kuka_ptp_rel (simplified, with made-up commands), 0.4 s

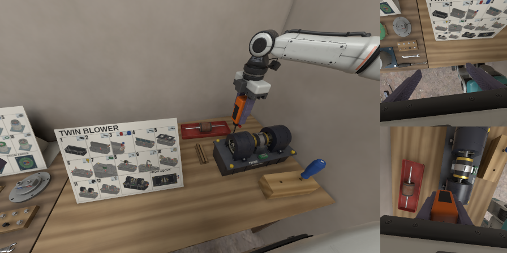R joints 115 51 -110 88 106 -90 124, 503 -319 240, 0 1 -100, -100 0 0, 42. L joints 149 65 -113 112 -56 110 -132, 330 320 387, 0 0 -100, 0 -100 0, 128. Torso joints 406. Base. Camera 151 -21 562, 72 -19 -67, -25 -97 0

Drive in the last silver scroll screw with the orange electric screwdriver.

R: PTP_REL {A1 2.92, A2 0.38, A3 -0.64, A4 -4.49, A5 1.29, A6 -3.22, A7 -2.10}
R: GRIP(31.8)
L: PTP_REL {A1 0.01, A2 -0.12, A3 0.02, A4 -0.08, A5 0.06, A6 0.01, A7 0.03}
